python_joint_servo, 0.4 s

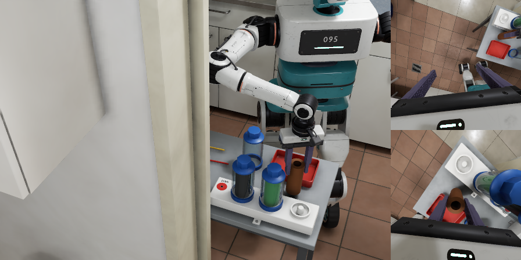R joints 97 34 -103 99 -86 80 -121, 463 -142 117, 0 0 -100, 9 -100 0, 49. L joints 150 45 -119 102 132 -99 50, 373 233 400, 0 0 -100, 0 -100 0, 128. Torso joints 338. Base. Camera 1590 -475 1248, -77 0 -64, 3 100 -3
right.servo_j([1.689, 0.596, -1.806, 1.732, -1.501, 1.388, -2.111])
right.gripper.move(0.049)
left.servo_j([2.624, 0.789, -2.077, 1.789, 2.307, -1.730, 0.872])
left.gripper.move(0.128)
torso.move(0.338)
base.move(0.000, 0.000, 0.000)

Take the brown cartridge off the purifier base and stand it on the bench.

right.servo_j([1.677, 0.589, -1.846, 1.730, -1.517, 1.343, -2.108])
right.gripper.move(0.074)
left.servo_j([2.624, 0.786, -2.077, 1.786, 2.308, -1.731, 0.871])
torso.move(0.337)
